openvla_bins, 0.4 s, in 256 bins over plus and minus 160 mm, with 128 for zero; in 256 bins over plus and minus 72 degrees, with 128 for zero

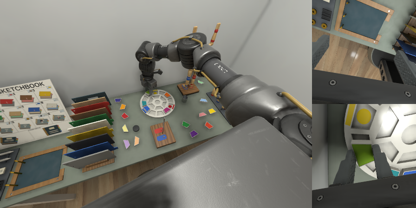R -48 -87 797, 0 61 80, 67 60 -45, 29. L -569 109 327, 0 60 80, 91 -34 25, 110. Base. Head -25 53. Camera 637, 0 -60 -80

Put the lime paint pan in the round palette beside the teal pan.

129 128 130 128 129 129 58 128 128 128 128 128 128 255 128 128 128 128 128
